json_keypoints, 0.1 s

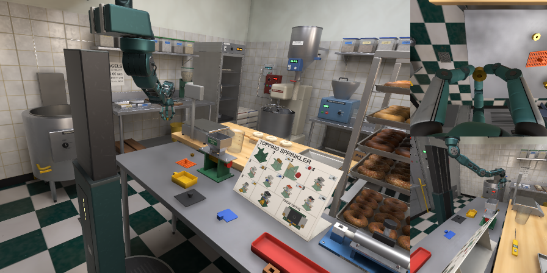R 517 449 223, 0 0 -100, -49 -87 0, 21, tips 0 -17 152, 17 10 152, -16 10 152. Base. Camera -368 -886 634, 65 69 -32, 74 -67 6
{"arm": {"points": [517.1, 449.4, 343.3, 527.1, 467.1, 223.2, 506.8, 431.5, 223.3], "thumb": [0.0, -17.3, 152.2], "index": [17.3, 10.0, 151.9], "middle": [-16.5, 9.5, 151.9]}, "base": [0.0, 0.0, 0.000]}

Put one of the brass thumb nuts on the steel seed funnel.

{"arm": {"points": [517.0, 449.3, 344.3, 523.3, 460.6, 224.3, 510.4, 438.0, 224.3], "thumb": [0.0, -4.7, 146.3], "index": [1.2, 0.5, 142.9], "middle": [-0.4, 2.5, 143.9]}, "base": [-3.0, 0.0, 0.000]}
